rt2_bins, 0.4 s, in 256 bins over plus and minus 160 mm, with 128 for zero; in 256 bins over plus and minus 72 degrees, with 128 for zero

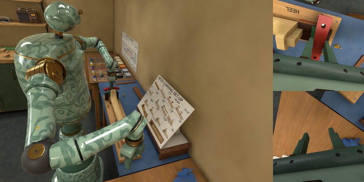R 380 -428 1079, 0 -1 -100, 56 83 0, 53. L 272 307 1006, 0 0 -100, -21 98 0, 27. Base. Camera 313 -816 1656, 13 85 -51, 99 -11 8

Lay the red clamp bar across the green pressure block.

0 128 128 128 128 128 128 132 128 128 121 128 128 128 254 128 128 128
